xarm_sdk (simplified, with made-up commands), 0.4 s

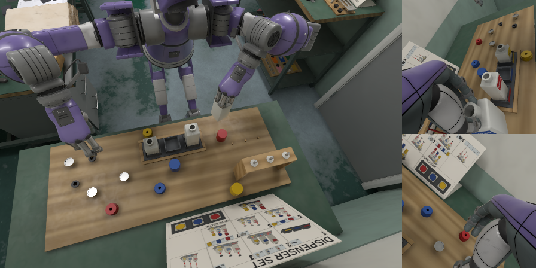R 488 -318 239, 0 0 -100, 99 17 0, 50, tips 15 14 124, 24 79 125, 6 79 126, -10 40 66. L 431 99 236, 0 1 -100, -62 78 1, 19, tips 16 -28 124, 24 -62 125, 6 -62 125, -10 -42 57. Base. Camera 769 -112 766, -39 17 -90, 26 96 7
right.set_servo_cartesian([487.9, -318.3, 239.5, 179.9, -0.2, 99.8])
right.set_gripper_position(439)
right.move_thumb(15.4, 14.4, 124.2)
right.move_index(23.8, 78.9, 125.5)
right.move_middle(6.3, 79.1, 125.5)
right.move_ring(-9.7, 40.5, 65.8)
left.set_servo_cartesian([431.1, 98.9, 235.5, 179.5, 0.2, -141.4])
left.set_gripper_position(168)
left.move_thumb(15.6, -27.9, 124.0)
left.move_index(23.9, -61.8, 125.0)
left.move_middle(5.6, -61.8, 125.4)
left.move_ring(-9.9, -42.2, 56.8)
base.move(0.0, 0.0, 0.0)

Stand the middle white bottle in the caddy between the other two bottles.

right.set_servo_cartesian([487.9, -318.5, 239.4, 179.8, -0.3, 99.7])
right.set_gripper_position(441)
right.move_thumb(15.4, 13.8, 124.2)
right.move_index(23.7, 79.4, 125.5)
right.move_ring(-9.7, 40.5, 65.9)
left.set_servo_cartesian([445.5, 18.7, 285.6, 179.8, 0.1, -111.6])
left.set_gripper_position(36)
left.move_thumb(16.6, -48.4, 117.2)
left.move_index(22.1, -51.9, 121.4)
left.move_middle(5.6, -50.9, 120.4)
left.move_ring(-9.8, -42.1, 56.8)
